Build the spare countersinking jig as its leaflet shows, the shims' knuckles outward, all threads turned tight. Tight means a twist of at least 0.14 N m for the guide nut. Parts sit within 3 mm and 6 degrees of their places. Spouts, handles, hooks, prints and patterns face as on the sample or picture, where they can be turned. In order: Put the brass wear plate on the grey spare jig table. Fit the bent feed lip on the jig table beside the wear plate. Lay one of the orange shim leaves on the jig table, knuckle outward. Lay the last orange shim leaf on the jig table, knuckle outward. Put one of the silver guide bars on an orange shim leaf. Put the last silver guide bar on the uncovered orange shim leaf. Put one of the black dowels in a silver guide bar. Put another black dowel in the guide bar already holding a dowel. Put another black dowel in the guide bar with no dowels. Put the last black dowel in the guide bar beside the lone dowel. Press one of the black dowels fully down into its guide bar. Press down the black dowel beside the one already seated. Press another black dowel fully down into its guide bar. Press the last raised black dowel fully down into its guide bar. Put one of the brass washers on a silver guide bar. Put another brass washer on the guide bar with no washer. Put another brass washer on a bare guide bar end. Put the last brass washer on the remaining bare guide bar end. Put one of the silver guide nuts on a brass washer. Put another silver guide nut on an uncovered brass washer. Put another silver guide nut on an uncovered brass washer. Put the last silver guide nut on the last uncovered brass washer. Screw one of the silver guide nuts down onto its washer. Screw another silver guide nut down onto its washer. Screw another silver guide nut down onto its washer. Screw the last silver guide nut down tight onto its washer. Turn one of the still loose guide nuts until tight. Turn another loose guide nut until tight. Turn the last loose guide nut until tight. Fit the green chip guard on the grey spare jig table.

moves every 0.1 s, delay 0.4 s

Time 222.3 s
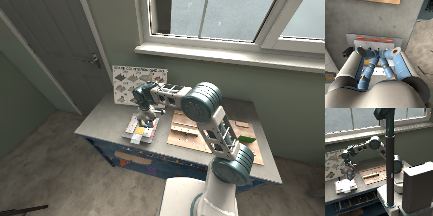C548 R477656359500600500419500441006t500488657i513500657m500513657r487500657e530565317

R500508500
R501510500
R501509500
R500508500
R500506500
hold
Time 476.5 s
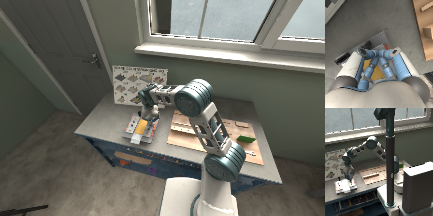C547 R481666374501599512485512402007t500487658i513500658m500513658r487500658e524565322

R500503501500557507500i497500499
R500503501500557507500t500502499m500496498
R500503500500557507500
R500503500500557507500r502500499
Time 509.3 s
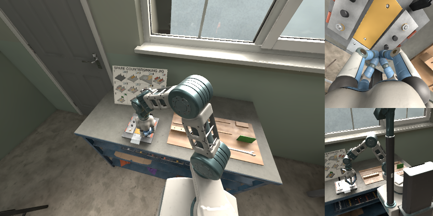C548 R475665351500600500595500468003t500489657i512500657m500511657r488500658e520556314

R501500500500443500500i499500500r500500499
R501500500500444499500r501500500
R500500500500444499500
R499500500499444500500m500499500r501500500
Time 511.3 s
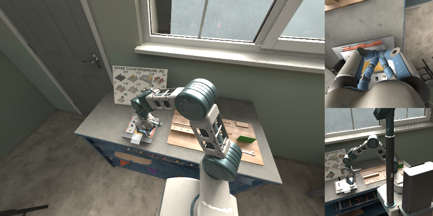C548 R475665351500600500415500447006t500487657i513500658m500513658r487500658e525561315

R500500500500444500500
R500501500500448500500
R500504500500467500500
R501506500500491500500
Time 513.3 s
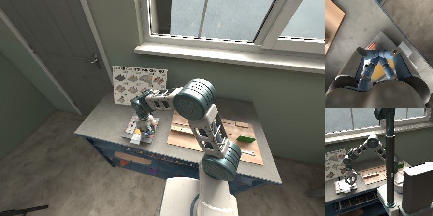C548 R475666351500600500412500547006t500487658i513500658m500513658r487500658e523560316

R500503500500558500500t500502499m500497499
R500503500500558500500i497500499
R500503500500558500500
R500503500500558500500t500502500m500496499
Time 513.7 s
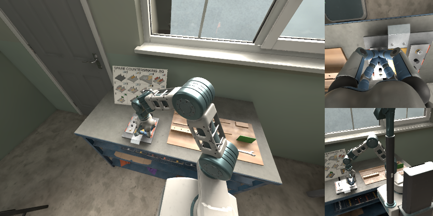C548 R475666351500600500465500594006t500488658i512500658m500513658r487500658e522560315

R500503500500557500500
R500503500500557500500
R500504500500558500500t500503499i497500498m500496498r504500498
R500504500500558500500e499501500
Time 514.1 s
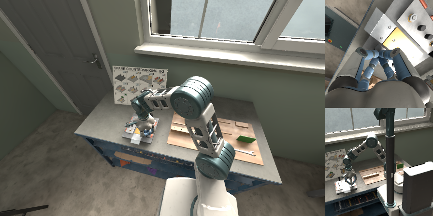C547 R475666351500600500545500589006t500488657i512500658m500513658r487500657e521559315

R500503500500558500500r504500499
R501503500500554500500t500502499r504500499
R500504500500535500500i496500499m500496498
hold
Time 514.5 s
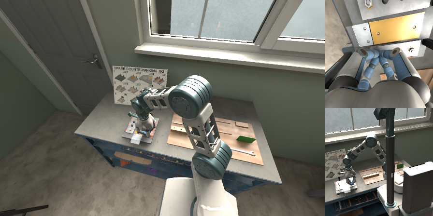C547 R475666351500600500599500517005t500488658i512500657m500513658r487500657e520557315

R500503500500503500500
hold
Ri496500498
R501500500
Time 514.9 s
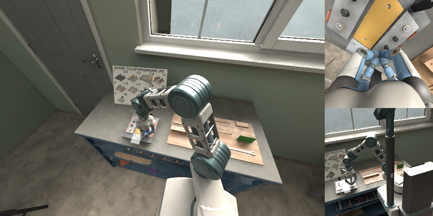C547 R475666351500600500594500467005t500488658i512500658m500513658r488500658e519557315

R500497500500497500500m500495498
R500497500500478500500t500501499i497500498
R500498500500457500500t500500499i499500499m500499499r501500499
R501499500500446500500i500500499m500500499r500500499
R500500500500444500500i500500501m500501500r499500500
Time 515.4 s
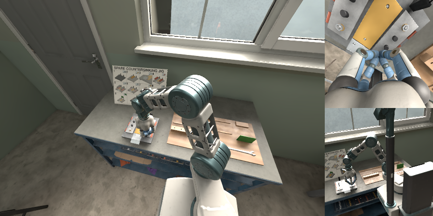C548 R475666351500600500594500467004t500488658i512500658m500512657r488500658e519557314

R500500500500444500500i499500500r501500500
R500500500500443500500t500500501i499500500m500499500r501500500
R501500500500443500500m500499500r501500500
R500500500500444500500t500501500
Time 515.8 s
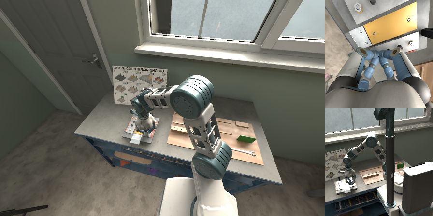C548 R475665351500600500596500528006t500488657i512500657m500512657r488500657e521557314

R500500500500444500500
R500500500500444500500
R500500500500444500500
R500500500500444500500
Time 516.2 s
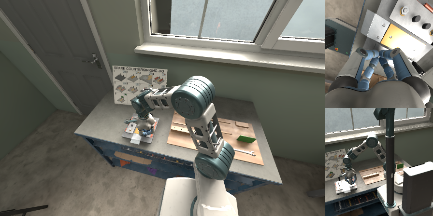C548 R475665351500600500544500590006t500487658i513500658m500513658r487500658e522558314

R500500500500443499500
R501500500500443499500
R500500499500444500500
R500500500500444500500
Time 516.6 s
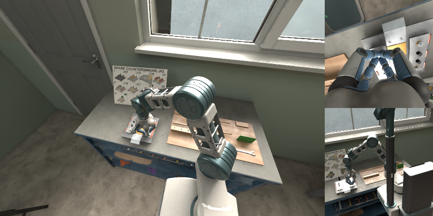C548 R475665351500600500455500589006t500488658i513500658m500513658r487500658e523559315

R500500500500444500500
R500500500500443500500
R500500500500443500500
R500500500500444500500e504505501
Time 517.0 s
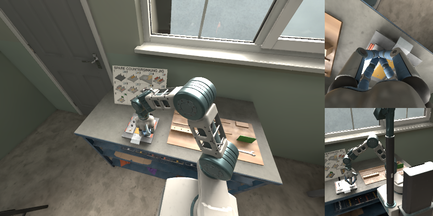C548 R475665351500600500404500527006t500488658i513500658m500513658r487500658e523559315

R500500500500444500500
R501500500500444500500
R500500500500444500500
R500500500500444500500
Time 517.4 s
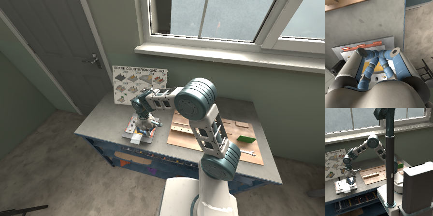C548 R475665351500600500410500456006t500488658i513500658m500513658r487500658e524560315

R500500500500443500500
R500500500500447500500
R500504500500467500500
R500507500500491500500
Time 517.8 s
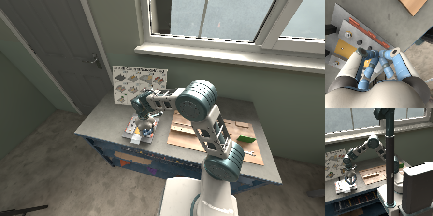C548 R475665351500600500481500402006t500488658i513500658m500513658r487500658e525562315

R500505500501521500500
R500504500500544500500
R500504500500555500500
R500503500500558500500
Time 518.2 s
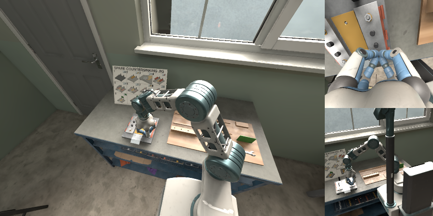C548 R475666351500600500530500405006t500488658i512500658m500513658r487500658e525562316

R500503499500558500500m500498499
R500504499500558500500
R500504500500557500500i498500499
R500503500500557500500m500498499r502500499
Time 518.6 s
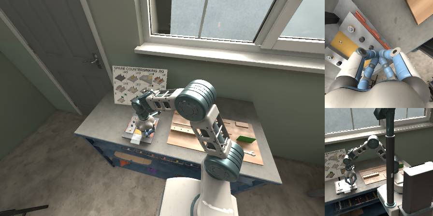C548 R475666351500600500470500404006t500488658i513500658m500513658r487500658e524562316

R500503500499558500500e500501501
R500503500499558500500
R500503500500558500500m500498499
R500503500500558500500t500501499i497500499
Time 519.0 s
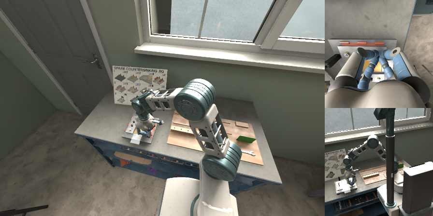C547 R475666351500600501406500466006t500488658i513500658m500513658r487500658e523561316

R500503500500557500500m500497499
R500503500500557500500
R500503500500558500500r503500499
R500503500500558500500t500502499
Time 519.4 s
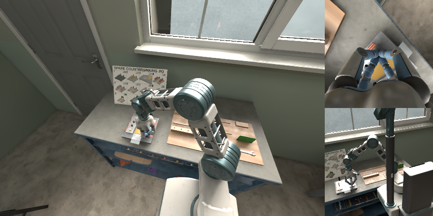C547 R475666351500600501407500538006t500487658i513500658m500513657r487500658e523560316

R500503500500558500500i497500499
R500503500500558500500t500502500
R500503500500557500500
R500503500500557501500i497500499r504500498e500501501
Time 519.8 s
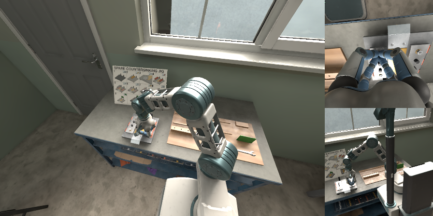C547 R475666351500600501465500594006t500487657i513500658m500512657r487500658e522559315

R500503500500558500500t500502499
R500503500500558500500
R500504500500558500500t500502499r504500498
R500503500500558500500i496500498
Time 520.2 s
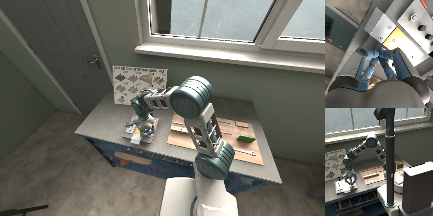C547 R475666351500600500545500589005t500488658i512500658m500512658r487500658e521558315

R500503500500557500500
R500503500500554500500m500497499r505500498
R500503500500535500500
R500503500500514500500
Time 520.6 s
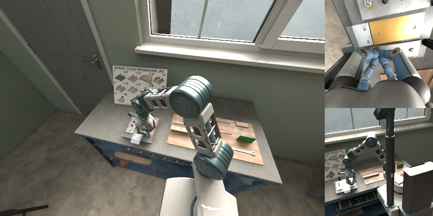C547 R475666351500600500596500527005t500488657i512500658m500512658r487500658e520558315

hold
hold
R500496500
R500488500
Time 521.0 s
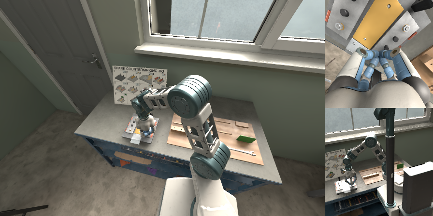C548 R475666351500600500594500467005t500488657i512500658m500512658r488500657e519557315

R500482500t500501499i498500499m500498499r502500499
R501482499t500500499i499500500m500499500r501500500
R500489500t500499500i501500500m500500499r499500500
R500496500t500500501i501500500m500500499
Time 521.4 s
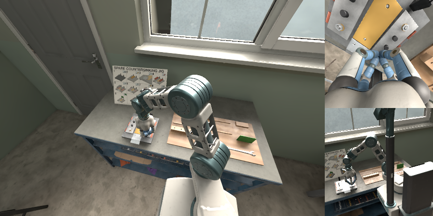C548 R475665351500600500594500467005t500488657i512500657m500512658r488500657e519557314

Ri499500500
Rt500501500i499500500m500499500r501500500
hold
hold
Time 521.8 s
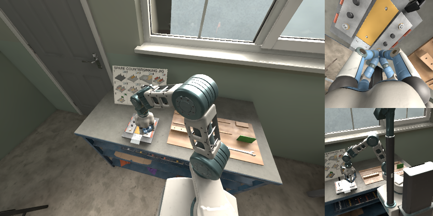C548 R475659351500600500594500466006t500487657i513500658m500513658r487500658e522555312

hold
Rt500496501i505500502m500504501r495500502
Rt500477507i529500508m500523507r471500508
Rt500448507i567500504m500552507r433500505
Rt500434501i598500484m500570500r402500484
Rt500446496i578500481m500562494r422500481
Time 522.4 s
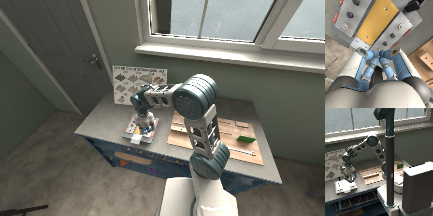C548 R475659351500600500594500466007t500487658i513500658m500513658r487500658e522555312

Rt500465492i548500480r452500479
Ri519500488r481500488
Ri509500493r491500493
Ri507500495r493500495
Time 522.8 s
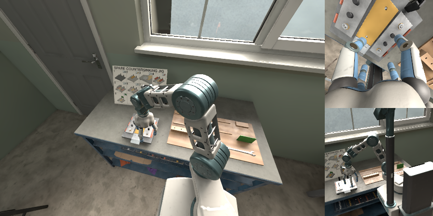C548 R475659351500600500594500466115t500431665i585500661m500565665r415500661e522555312

R500498500500499500500t500511499i508500493m500489499r492500493
R500495500500497500500
R500494500500491500500t500510499
R500494500500484500500t500511499m500490499
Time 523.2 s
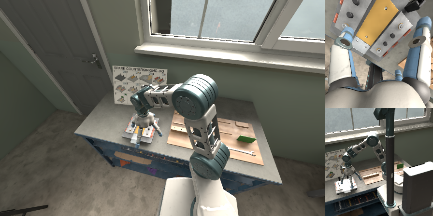C548 R475659351500600500594500466160t500407658i618500644m500593658r382500644e522555312

R500494501500480500500t500512500m500489500
R500495500500479500500t500513500m500488500
R500495500500479500500t500513500m500488500
R500495500500478500500t500513500m500488500
